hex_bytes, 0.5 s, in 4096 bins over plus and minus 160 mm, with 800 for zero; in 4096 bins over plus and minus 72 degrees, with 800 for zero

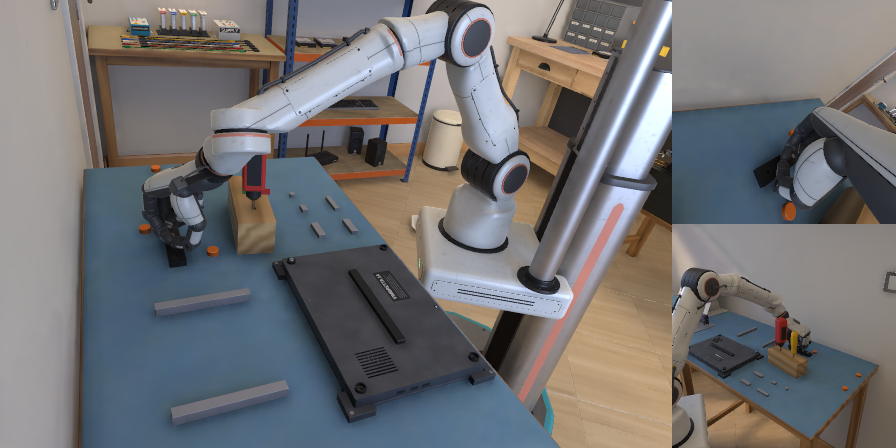R -232 533 730, 0 100 -1, -85 0 53, 0, tips 25 55 155, 26 78 157, 9 62 98, -14 57 88, -30 56 79. Base. Camera 1345, 7 52 85, 99 -13 0

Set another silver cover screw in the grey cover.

82D7246D08008007F8FFF80080080080080080080280B7B480480E7C47F28197C5800800800
